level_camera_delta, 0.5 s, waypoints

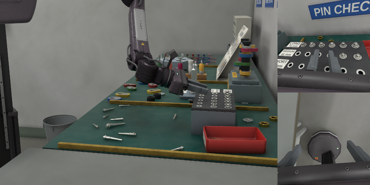R -489 307 808, 0 100 0, -99 0 -13, 110. L 221 276 1212, 95 31 5, -3 25 -97, 21. Base. Camera 1311, 0 23 97, 100 1 0

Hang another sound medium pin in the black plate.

R500500500 L406495538554522532509 B500500500
